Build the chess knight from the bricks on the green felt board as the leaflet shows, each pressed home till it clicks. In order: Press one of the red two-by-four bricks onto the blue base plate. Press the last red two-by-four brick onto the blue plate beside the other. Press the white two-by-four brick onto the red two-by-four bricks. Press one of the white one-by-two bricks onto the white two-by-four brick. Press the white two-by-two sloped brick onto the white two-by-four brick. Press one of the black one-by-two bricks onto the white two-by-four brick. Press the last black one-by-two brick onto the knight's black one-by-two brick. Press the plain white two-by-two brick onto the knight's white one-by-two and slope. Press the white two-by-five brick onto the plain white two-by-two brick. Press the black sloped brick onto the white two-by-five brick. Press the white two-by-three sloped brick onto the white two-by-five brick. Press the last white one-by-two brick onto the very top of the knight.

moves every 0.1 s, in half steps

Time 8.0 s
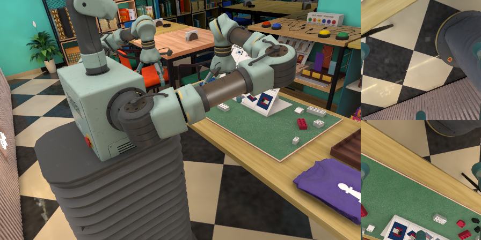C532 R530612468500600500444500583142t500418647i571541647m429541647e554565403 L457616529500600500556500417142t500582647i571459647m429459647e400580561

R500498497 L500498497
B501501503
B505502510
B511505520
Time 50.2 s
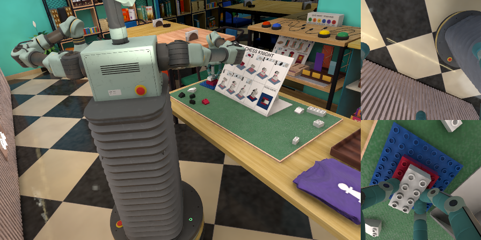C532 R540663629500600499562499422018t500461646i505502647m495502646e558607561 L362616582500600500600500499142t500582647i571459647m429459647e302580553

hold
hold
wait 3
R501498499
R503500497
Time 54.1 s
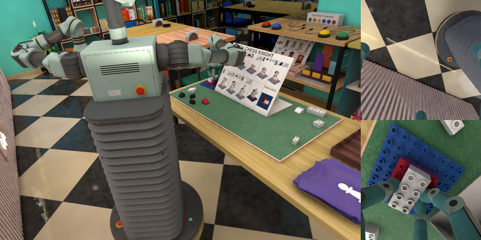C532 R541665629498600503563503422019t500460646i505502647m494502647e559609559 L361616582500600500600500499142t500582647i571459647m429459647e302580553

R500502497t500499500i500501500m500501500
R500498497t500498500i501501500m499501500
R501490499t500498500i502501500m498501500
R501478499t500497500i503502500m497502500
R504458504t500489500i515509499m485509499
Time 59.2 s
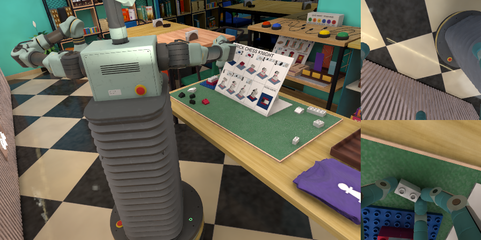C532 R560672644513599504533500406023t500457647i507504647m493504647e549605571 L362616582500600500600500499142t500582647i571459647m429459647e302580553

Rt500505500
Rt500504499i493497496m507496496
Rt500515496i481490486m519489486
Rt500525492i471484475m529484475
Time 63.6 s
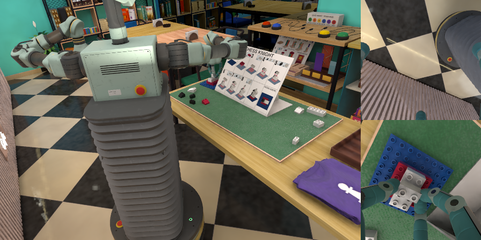C532 R542661630511599508561500421018t500461646i505502646m495502646e561600559 L361616582500600500600500499142t500582647i571459647m429459647e302580553

R499512499
R499512499
R500514497
R500514497499500501500
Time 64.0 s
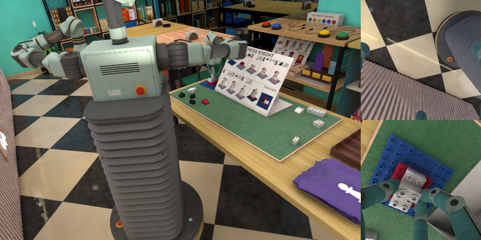C532 R542661630511599509561501421018t500461646i505502646m495502646e561600559 L361616581500600500600500499142t500582647i571459647m429459647e302580553

R500498500500500500500
hold
hold
R500500497
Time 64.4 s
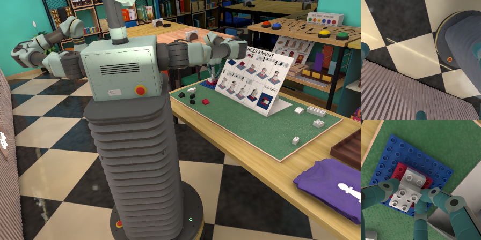C532 R542661631510599509561501421018t500461646i505502646m495502646e561600559 L362616582500600500600500499142t500582647i571459647m429459647e302580553

hold
hold
R498498496499500501500t500523493i473485477m528485477
Rt500510498i487493492m513493492
R498496496t500499500i500501500m499500500
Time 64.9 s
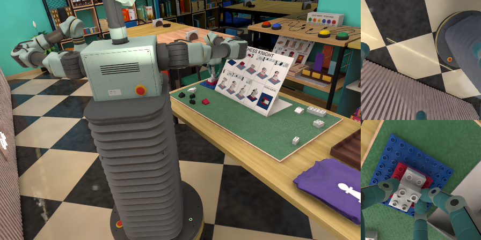C532 R542661630510599509561501421019t500460646i506502647m495502647e561600559 L362616582500600500600500499142t500582647i571459647m429459647e302580553

R500494497t500498500i501501500m499501500
R500484497t500498500i502501500m498501500
R498470496t500497499i503501499m497501499
R490442493t500490500i514508499m486508499
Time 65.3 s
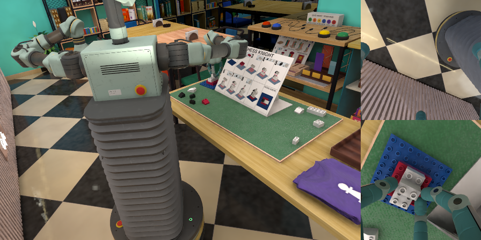C532 R542659630510599509561501421027t500456646i509504646m492504646e561599559 L362616582500600500600500499142t500582647i571459647m429459647e302580553

R479418487t500482501i527516500m472516500
R455402476t500484501i530518501m470518501
R434400460497500500500t500492500i521513500m479513500
R432416439497502500500t500501500
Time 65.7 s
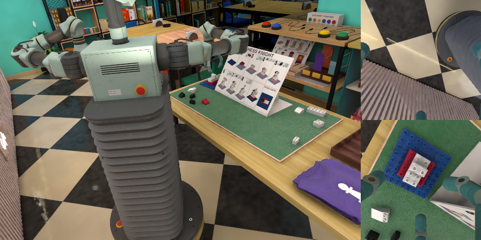C532 R535645627510599508561501421084t500439647i538522647m462522647e562593559 L362616582500600500600500499142t500582647i571459647m429459647e302580553

R447436418496502502500t500504500
R483460390497504503500t500506500
R517478367496504504500t500506500
R548494350496506504500t500507500
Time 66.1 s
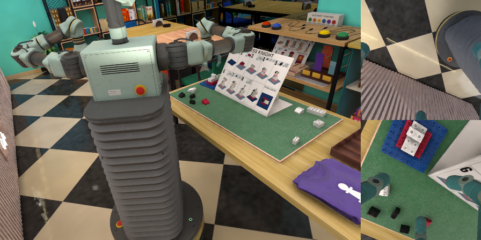C532 R533639610509599507560500420082t500446647i541523647m460523647e567589552 L361616582500600500600500499142t500582647i571459647m429459647e302580553

R566504342495506506500t500507500
R578512341495506506500t500506500
R582514343495506506500
R584514344495506506500
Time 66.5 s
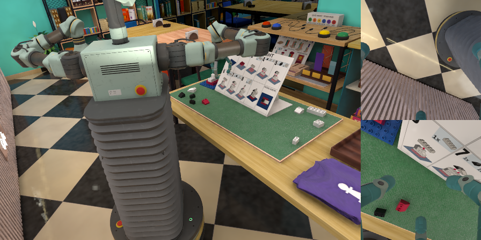C532 R545641586506600505557500418078t500453647i541523647m460523647e578587527 L362616582500600500600500499142t500582647i571459647m429459647e302580553

R585514342495506506500
R585514342495506506500
R585514342495506506500
R585514342496506504500e475446322
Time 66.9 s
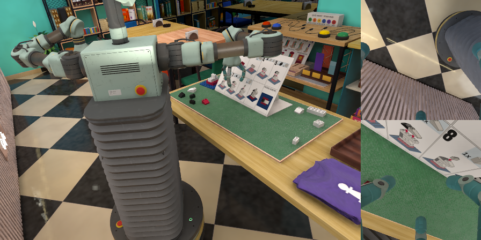C532 R558643561503600502554500416078t500453647i541523647m460523647e580579498 L362616582500600500600500499142t500582647i571459647m429459647e302580553

R584512344496506504500e462454329
R584512344496504504500
R584514344496504504500
R585514342497504503500
